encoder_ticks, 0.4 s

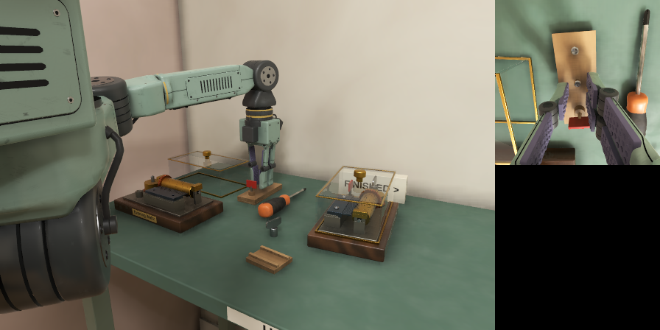R joints -46 100 88 72 82 95 -16, 835 106 863, 0 0 -100, -17 -99 0, 22. Torso joints 594. Base. Camera 80 -282 1143, 84 47 -28, 48 -88 -3
1524,3180,3049,2864,2978,3128,1862,22,594,0,0,2048

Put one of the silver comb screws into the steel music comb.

1523,3174,3053,2867,2982,3122,1861,22,594,0,0,2048
